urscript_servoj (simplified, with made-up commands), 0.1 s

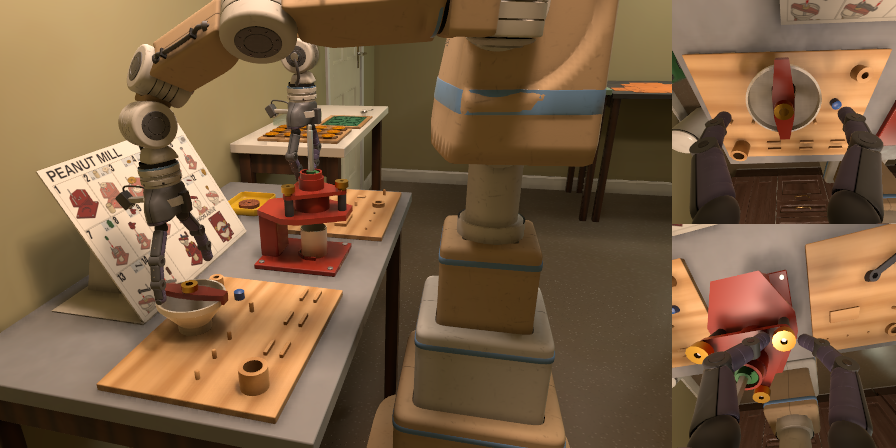R joints 111 -9 -125 83 -54 24 -72, 391 -42 181, 0 0 -100, -24 -97 0, 32, tips 0 -25 146, 0 24 147. L joints 94 17 -131 50 -64 31 -144, 480 325 112, -11 0 -99, -1 -100 0, 126, tips 0 72 146, 0 -72 147. Torso joints 522. Base. Camera 64 969 478, 23 -90 -37, -97 -24 -2
right: servoj([1.9390, -0.1591, -2.1813, 1.4528, -0.9365, 0.4186, -1.2581])
right: rq_move(190)
right: set_thumb([0.000, -0.025, 0.146])
right: set_index([0.000, 0.024, 0.147])
left: servoj([1.6360, 0.3029, -2.2900, 0.8705, -1.1137, 0.5340, -2.5090])
left: rq_move(0)
left: set_thumb([0.000, 0.072, 0.146])
left: set_index([0.000, -0.072, 0.147])
set_torso([0.522])
set_base([0.000, 0.000, 0.0000])

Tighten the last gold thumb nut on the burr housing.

right: servoj([1.9416, -0.1624, -2.1865, 1.4586, -0.9301, 0.4104, -1.7399])
right: rq_move(189)
left: servoj([1.6343, 0.3027, -2.2903, 0.8694, -1.1125, 0.5340, -2.5093])
set_base([0.000, 0.000, 0.0004])
